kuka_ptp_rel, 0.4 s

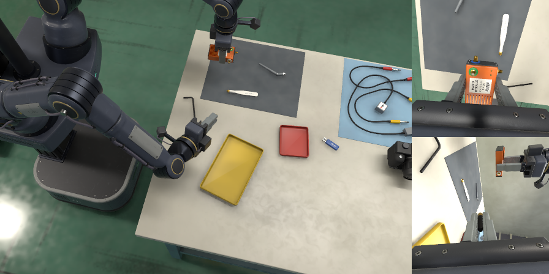R joints -10 58 -28 83 93 70 -52, 624 -51 126, 35 90 -28, 3 29 96, 8. L joints -4 48 3 63 -23 72 19, 603 189 139, 0 0 -100, 9 -100 0, 49. Torso joints 541. Camera 714 -572 1133, -9 41 -91, 97 24 1

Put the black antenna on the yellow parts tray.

R: PTP_REL {A1 0.73, A2 2.91, A3 -4.05, A4 -7.03, A5 -2.61, A6 -3.98, A7 38.22}
R: GRIP(0.2)
L: PTP_REL {A1 2.11, A2 8.00, A3 -7.18, A4 -10.68, A5 6.07, A6 -0.46, A7 27.61}
L: GRIP(39.4)
